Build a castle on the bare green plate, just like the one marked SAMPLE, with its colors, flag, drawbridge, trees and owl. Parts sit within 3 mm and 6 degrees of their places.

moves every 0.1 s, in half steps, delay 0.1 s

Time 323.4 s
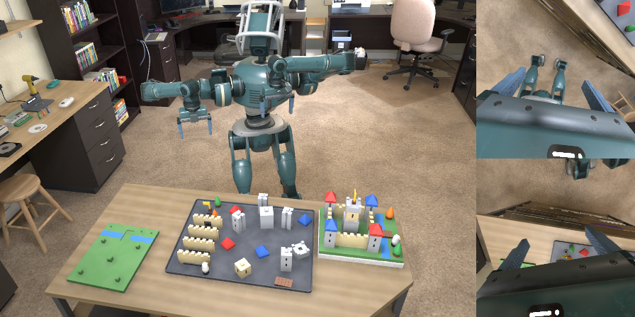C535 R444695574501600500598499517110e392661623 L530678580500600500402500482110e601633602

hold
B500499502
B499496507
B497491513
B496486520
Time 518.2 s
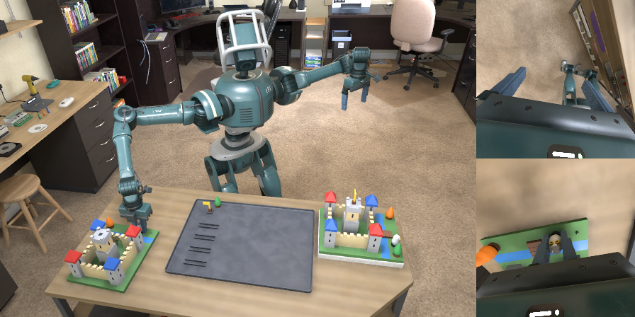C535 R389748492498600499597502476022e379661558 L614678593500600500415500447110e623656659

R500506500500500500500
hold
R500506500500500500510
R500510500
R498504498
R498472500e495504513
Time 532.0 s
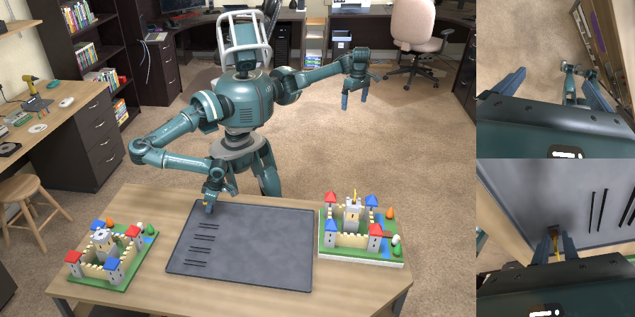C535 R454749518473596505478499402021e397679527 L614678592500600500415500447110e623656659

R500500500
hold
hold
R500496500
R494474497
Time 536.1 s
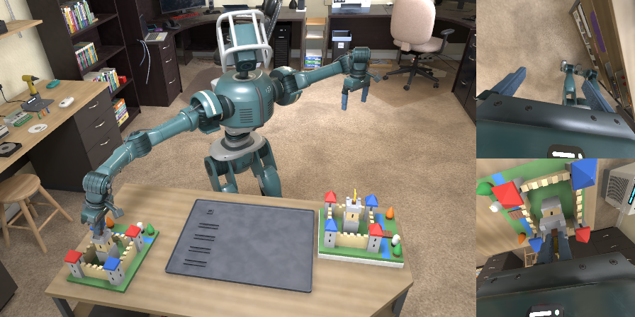C535 R368712459472596506473498404011e396673528 L614678593500600500415500447110e623656659

R500520500
R498502498
hold
hold
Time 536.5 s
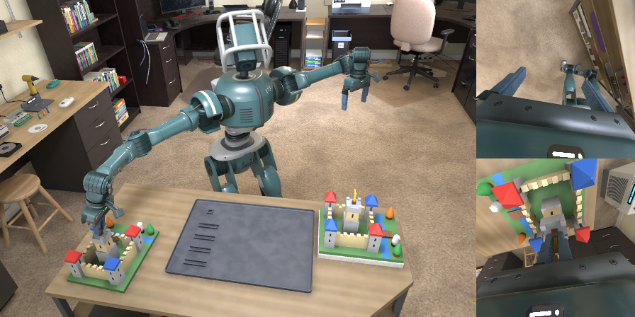C535 R368712459473596506473498404011e395673529 L614678592500600500416500447110e623656659

hold
hold
hold
R500498502
R500494502
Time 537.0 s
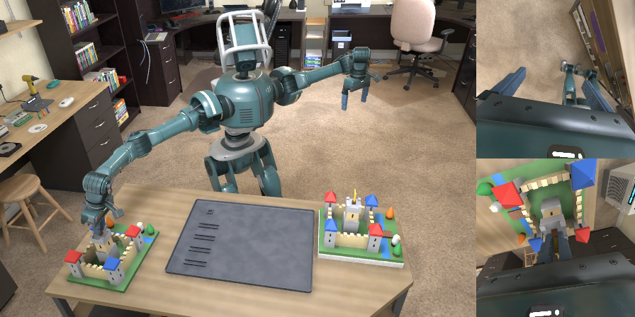C535 R368712459472596506473498404011e396673528 L614678592500600500416500447110e623656659

R498492502
R500490500
hold
hold
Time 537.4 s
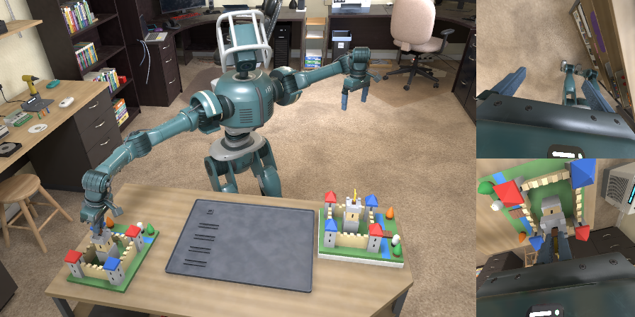C535 R368711459473596506473498404011e396673528 L614678592500600500416500447110e623656659

hold
hold
R498504498502500498500
R498508498
R498510500
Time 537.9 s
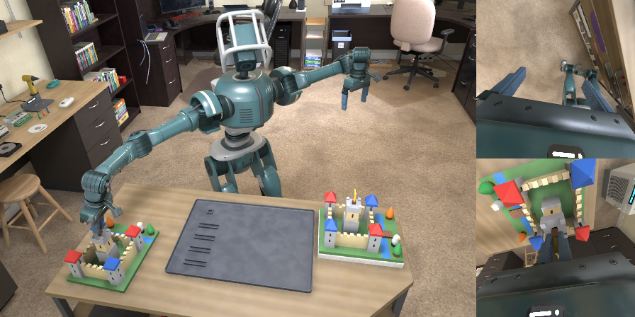C535 R368711459473596507473499404011e396673528 L614678592500600500415500447110e623656659

R498510502
R500512500
R500514500
R500518500
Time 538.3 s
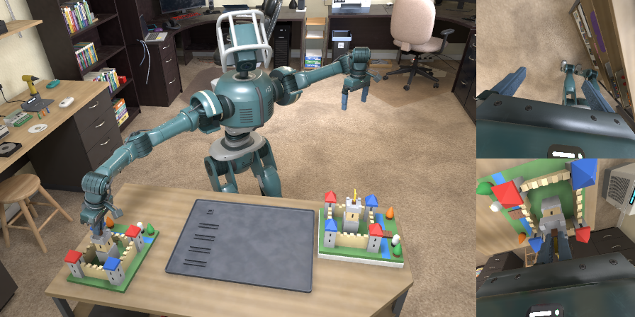C535 R368712459473596506473499404011e396673528 L614678593500600500415500447110e623656659

R498502498
hold
hold
hold
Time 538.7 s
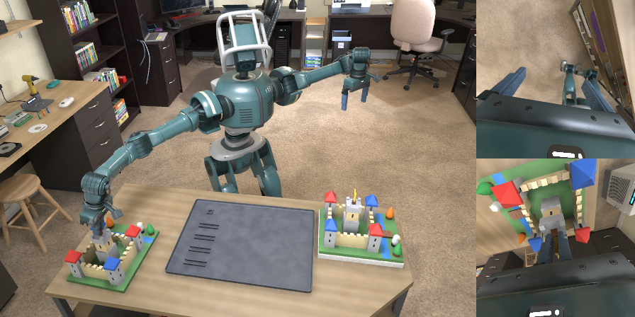C535 R368712459473596507473499404011e397673527 L614678592500600500415500447110e623656659

hold
hold
R500498502
R500494502
R500490500
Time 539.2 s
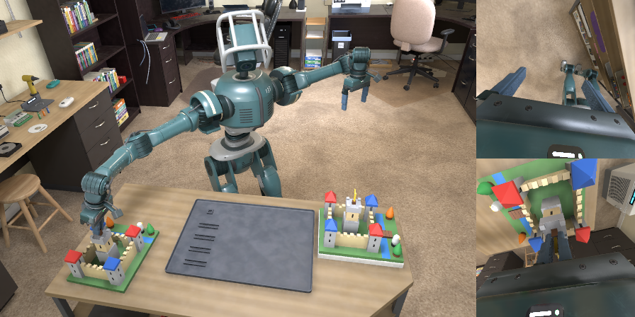C535 R368712459473596507473499404011e397673527 L614678592500600500416500447110e623656659

R500488500
hold
R500498500
hold
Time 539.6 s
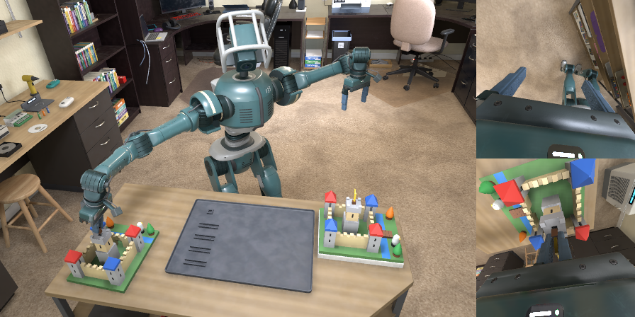C535 R368710459473596507473499404011e397673527 L614678592500600500415500447110e623656659

hold
R500502500
R500506500
R500510500
R500512500
R500512500
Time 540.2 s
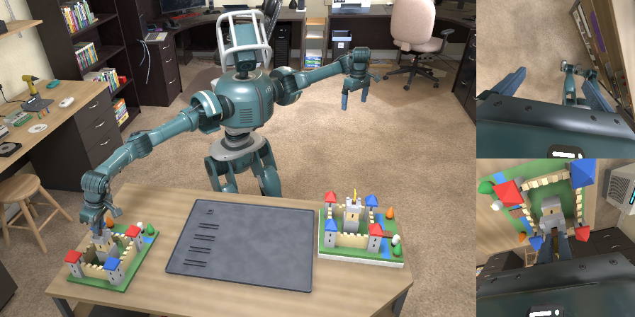C535 R368712459473596507473499404011e397673527 L614678592500600500415500447110e623656659

R500512500
R500514500
R498502498500500500500
hold
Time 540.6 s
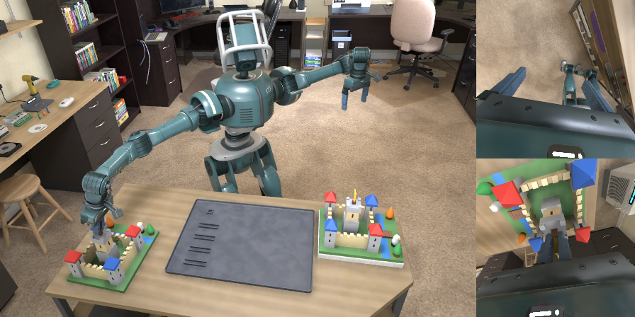C535 R368712459473596506473498404011e396673528 L614678593500600500416500447110e623656659

hold
hold
R500502500
hold
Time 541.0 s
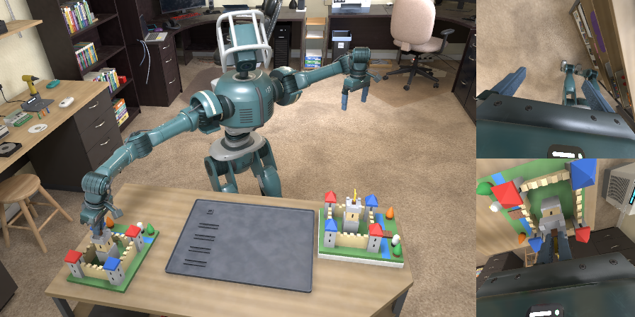C535 R368712459473596506473499404011e396673528 L614678592500600500416500447110e623656659

hold
R500502502502500500500
hold
hold
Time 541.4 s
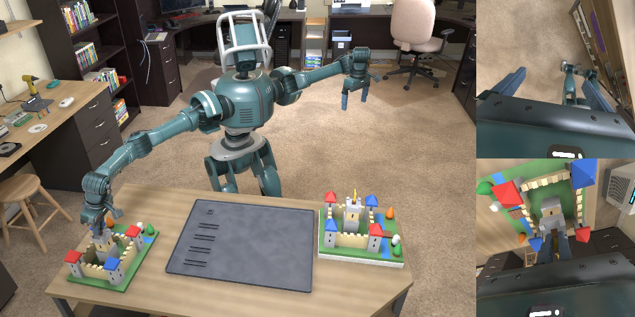C535 R368712459473596507473499404011e396673528 L614678592500600500416500447110e623656659

R500504502
R500508502
R500512502
R500518500
R498502500
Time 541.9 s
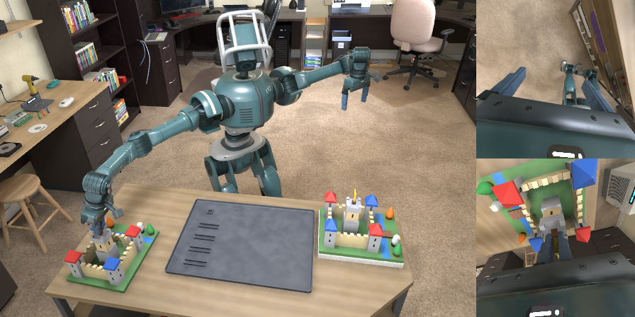C535 R368712459472596506473498404011e396673528 L614678593500600500415500447110e623656659

hold
hold
R500502500
hold
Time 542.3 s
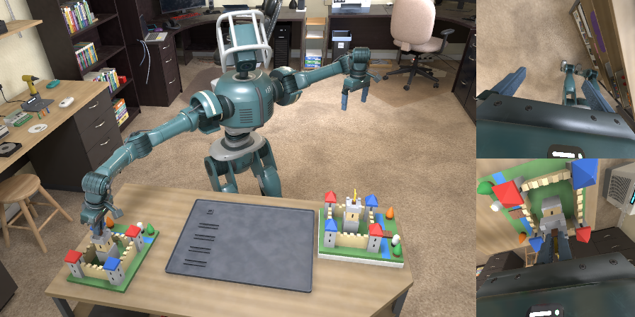C535 R368712459473596507473499404011e396673528 L614678592500600500415500447110e623656659

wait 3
R502502498
hold
R500506498
R500510500
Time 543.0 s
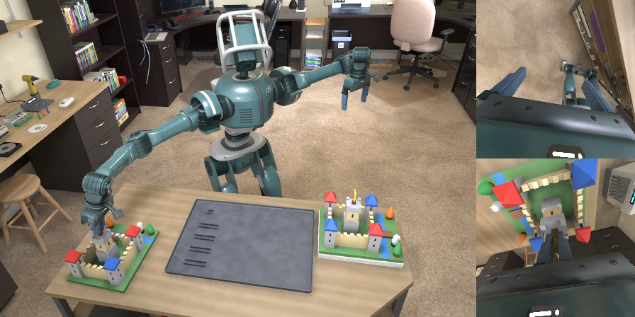C535 R368712459473596507473499404011e396673528 L614678592500600500415500447110e623656659

R500514500
R500520498
R498502498
hold
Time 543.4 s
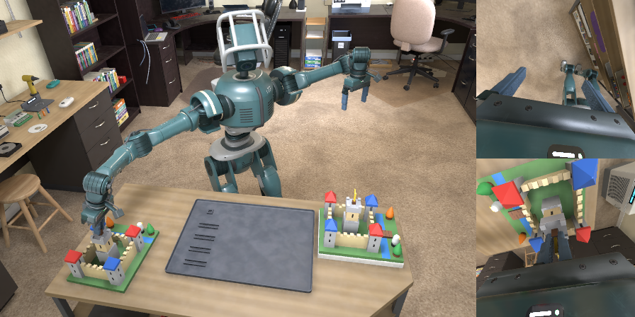C535 R368712459472596506473498404011e396673528 L614678593500600500415500447110e623656659

hold
hold
hold
hold
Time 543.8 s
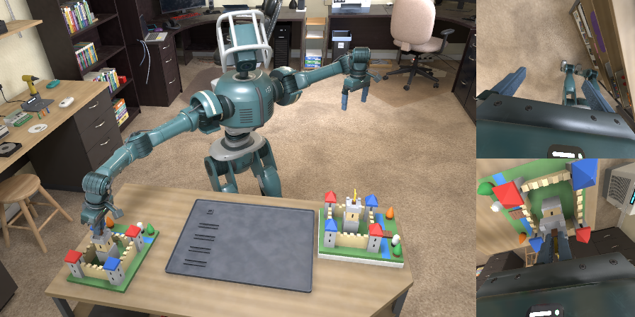C535 R368712459473596507473499404011e396673527 L614678592500600500416500447110e623656659

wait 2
R498502502
R498504502
R498508500
R498512500
R498516500
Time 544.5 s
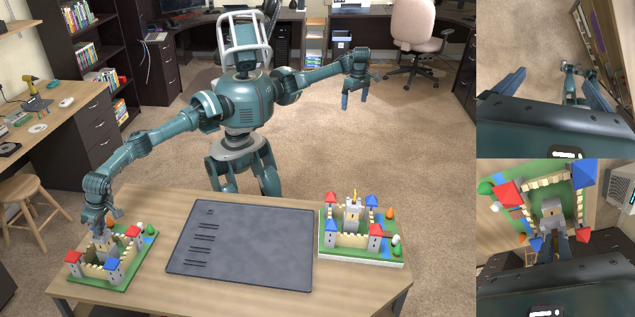C535 R368712459473596507473499404011e396673528 L614678593500600500416500447110e623656659

R498502498
R498502500
hold
hold
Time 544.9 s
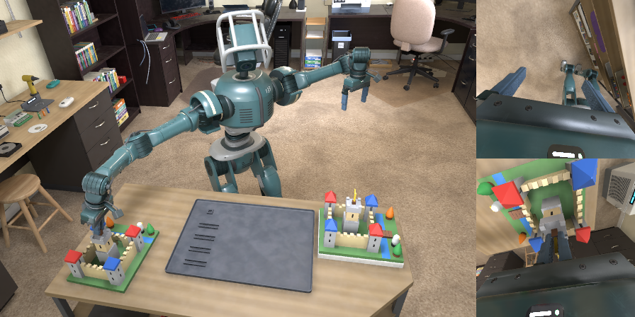C535 R368712459473596507473499404011e396673527 L614678592500600500415500447110e623656659

hold
hold
hold
R498504500
R498506500
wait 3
R496506499
hold
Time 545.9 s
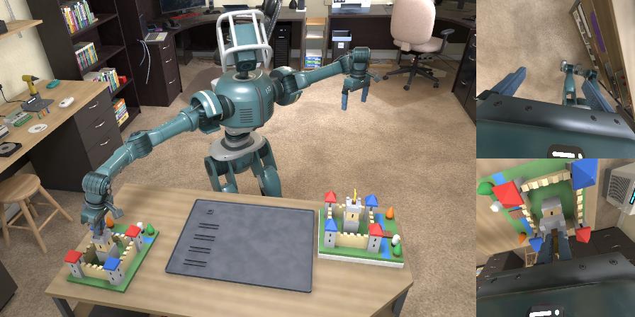C535 R368712459473596507473499404011e396673528 L614678592500600500415500447110e623656659

R498506500
R498506502
R500506502
R500506500
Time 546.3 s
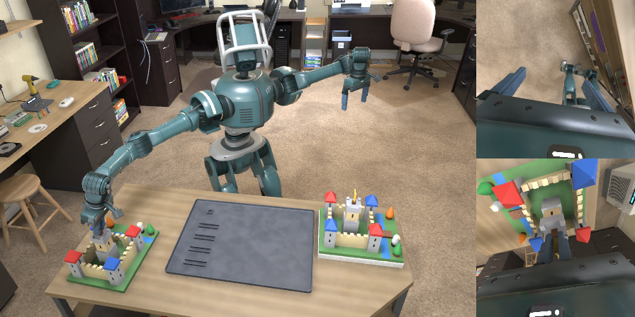C535 R368712459473596507473499404011e396673528 L614678592500600500416500447110e623656659

R500506498
hold
R501506496
R499506496
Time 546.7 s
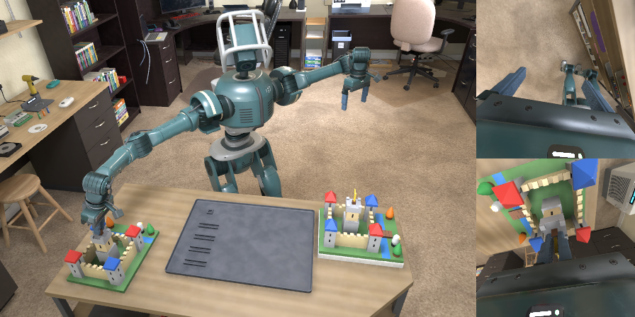C535 R368712459473596507473499404011e396673528 L614678592500600500415500447110e623656659

hold
R497506495
hold
R496506497
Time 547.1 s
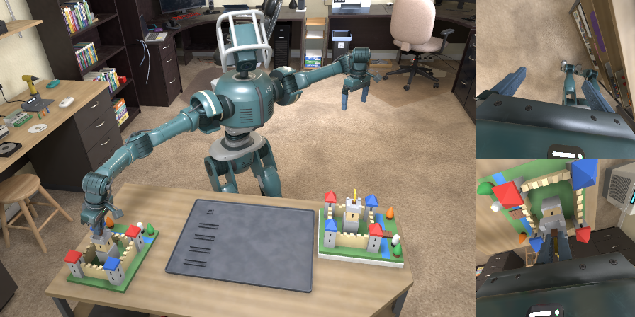C535 R368712459473596507473500404011e397673527 L614678593500600500415500447110e623656659

R496508499
R496508501
R496506501
R496506501
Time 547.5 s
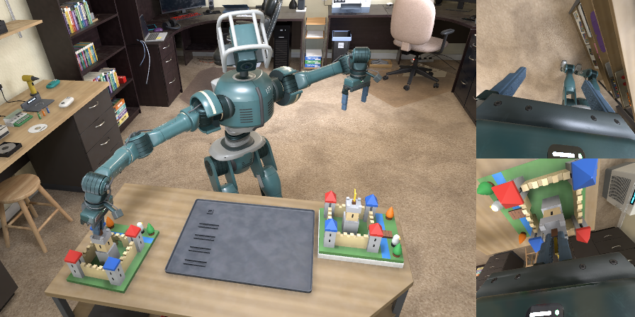C535 R368712459473596507473499404011e397673527 L614678593500600500416500447110e623656659

R497506504
hold
R498508502
R500508502
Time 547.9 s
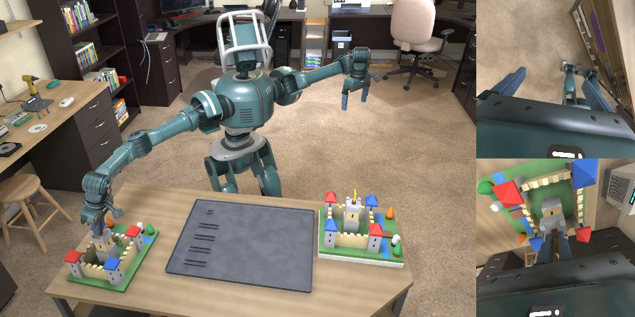C535 R368712459473596506473499404011e396673528 L614678592500600500416500447110e623656659

R502506502
hold
R502506498
R503508496
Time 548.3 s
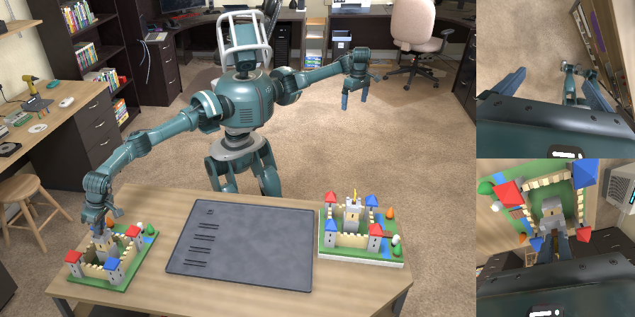C535 R368712460473596506473499404011e395673529 L614678592500600500415500447110e623656659

R503506494
hold
R499506496
hold
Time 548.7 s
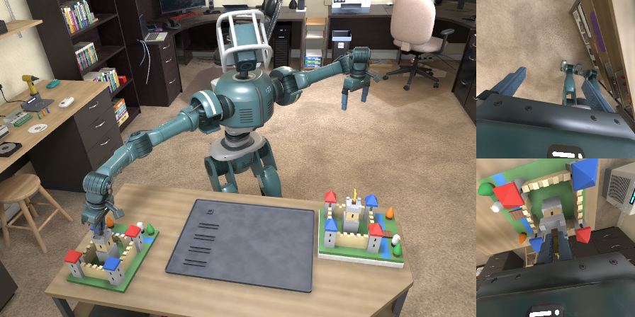C535 R369712459472596507473499404011e396673528 L614678592500600500415500447110e623656659

R499506494
hold
R497506493
R497508495
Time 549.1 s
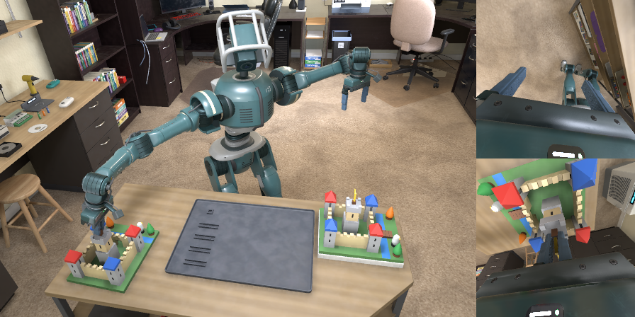C535 R368712459473596507473500404011e397673527 L614678593500600500415500447110e623656659

R498508498
R496506499
R496506499
R496506499
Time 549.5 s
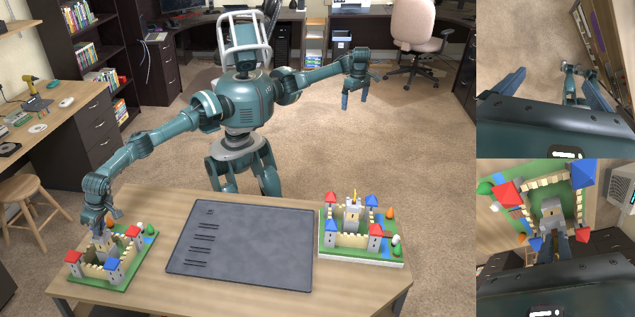C535 R368712459473596507473500404011e397673527 L614678593500600500415500447110e623656659

R496508501
R498508502
R498506502
R495506503
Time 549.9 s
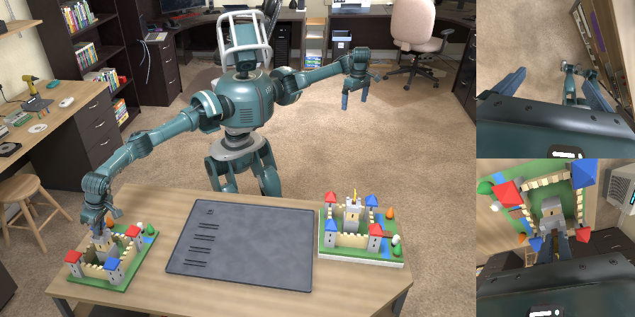C535 R368712459473596507473499404011e397673527 L614678593500600500416500446110e623656659

R497506504
hold
R500508500
R502506500
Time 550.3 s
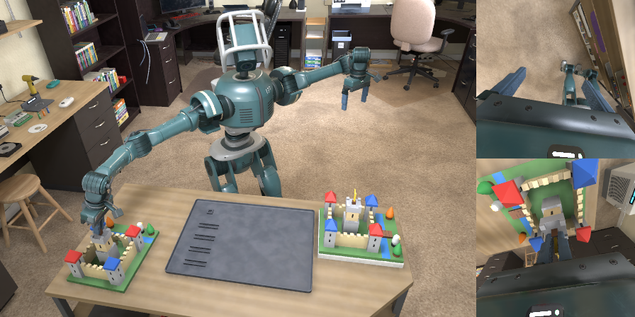C535 R368712460473596506473499404011e396673528 L614678592500600500416500447110e623656659

R502506498
R501508496
hold
R498506498
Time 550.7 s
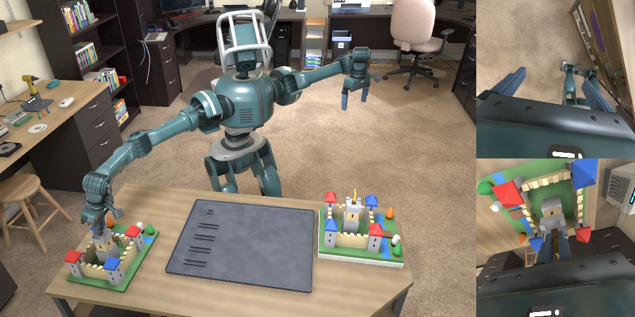C535 R368712459472596507473499404011e396673528 L614678593500600500415500447110e623656659

R498506498
R500506498500502500500
R502506498500504500500
R501506496500500500500
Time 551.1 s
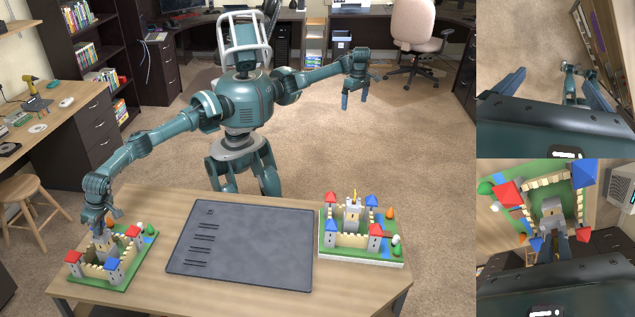C535 R368712459473596507472499404011e396673527 L614678593500600500415500447110e623656659

R499506496500494498500
R498506498500492500500
R498506498500498500500
R500506498500506500500
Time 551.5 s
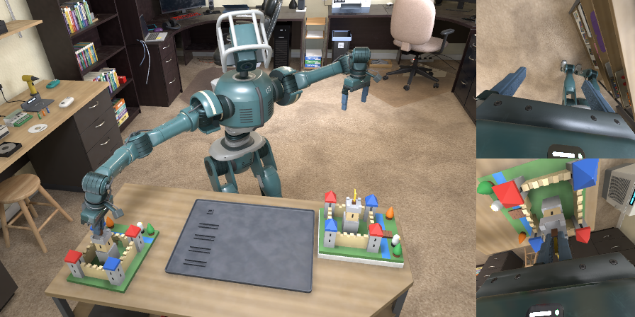C535 R368712459473596507474499403011e396673528 L614678593500600500415500447110e623656659

R500506498500508500500
R500508498500502500500
R500506500500496500500
R500506498500492500500
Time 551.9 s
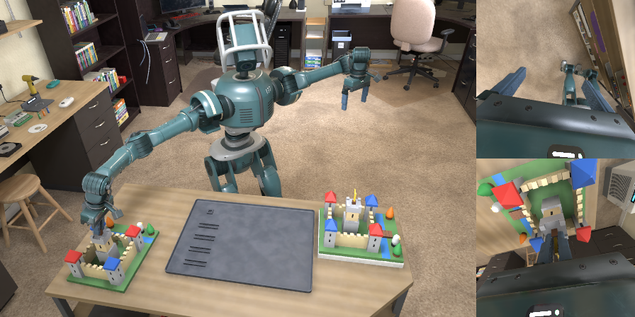C535 R368712459473596507471499404011e397673527 L614678593500600500416500447110e623656659

hold
R500506498500502498500
R500508500500508498500
R500506498
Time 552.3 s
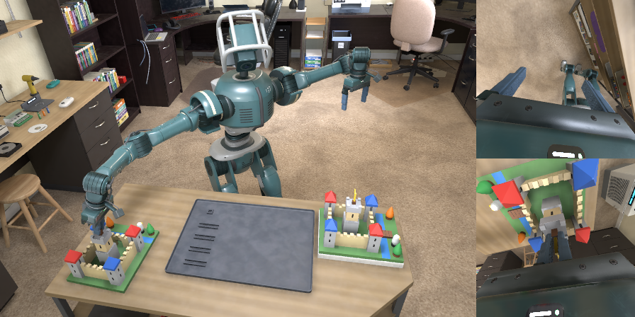C535 R368712459473596506474499404011e396673528 L614678593500600500416500447110e623656659

R501506496502498500500
R501506496502492500500
hold
R498508498500500500500
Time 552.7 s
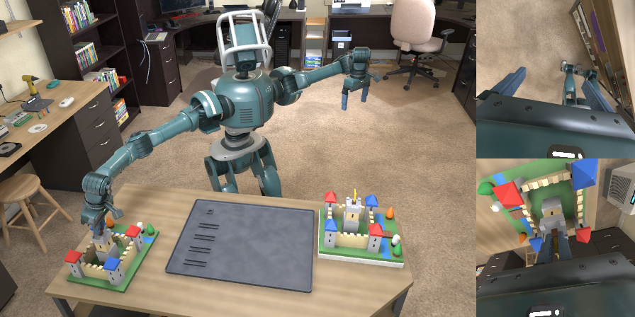C535 R368712459473596507473500404011e397673527 L614678593500600500415500447110e623656659

R496506497500506500500
R498506498500506500500
R498506498500500500500
R498508498500494500500
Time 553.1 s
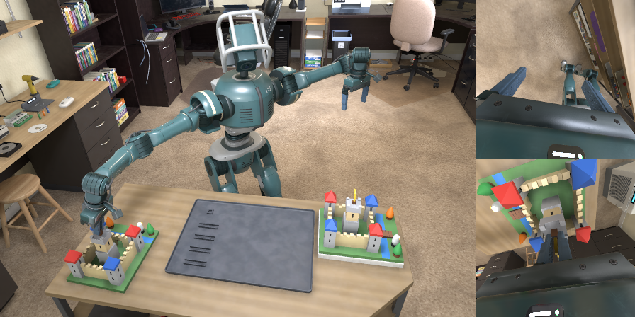C535 R368712459473596508471500404011e397673527 L614678593500600500416500447110e623656659

R498506500500494500500
R498506502500500500500
R498508502500506500500
R500506502
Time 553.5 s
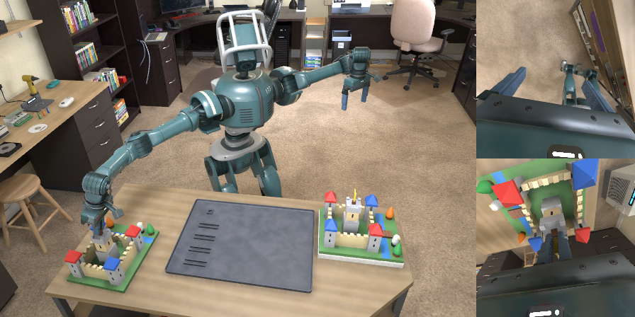C535 R368712459473596507474499403011e396673528 L614678592500600500416500447110e623656659

hold
R500506500502496500500
R502508500502494500500
hold
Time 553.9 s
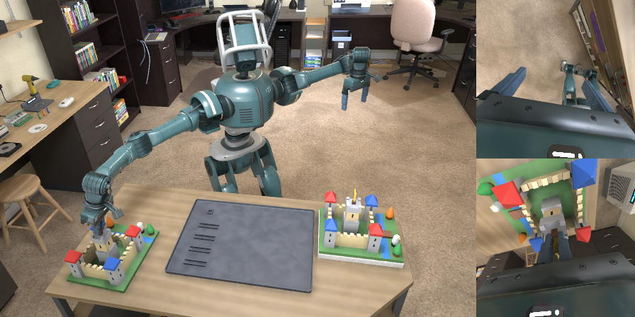C535 R368712459472596507473499404011e396673528 L614678592500600500415500447110e623656659

R500506500500504498500
R500506498500508498500
R501506496502504500500
R501506494500496500500
